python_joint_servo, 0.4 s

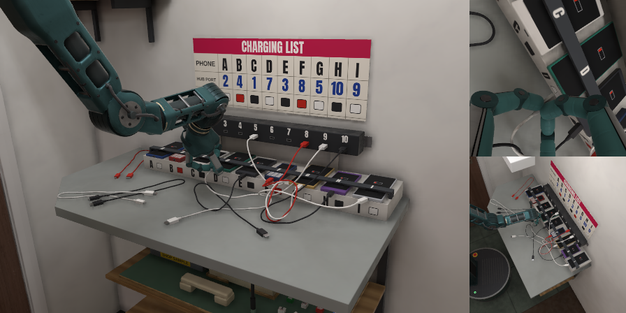R joints -9 24 70 35 -94 42, 562 152 62, 46 17 -87, 70 -67 24, 4, tips 0 -15 137, -1 -1 131, -13 8 137. Torso joints 816. Base. Camera -91 -786 491, 58 75 -33, 78 -62 -3
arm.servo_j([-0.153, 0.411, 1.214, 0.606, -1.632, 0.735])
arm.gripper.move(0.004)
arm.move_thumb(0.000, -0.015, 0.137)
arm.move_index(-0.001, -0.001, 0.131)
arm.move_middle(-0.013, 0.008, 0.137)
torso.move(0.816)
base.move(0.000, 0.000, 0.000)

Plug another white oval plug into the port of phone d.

arm.servo_j([-0.150, 0.400, 1.193, 0.605, -1.608, 0.712])
arm.gripper.move(0.000)
arm.move_thumb(0.000, -0.009, 0.133)
arm.move_index(-0.001, -0.001, 0.132)
arm.move_middle(-0.007, 0.004, 0.133)
base.move(0.000, 0.000, 0.001)
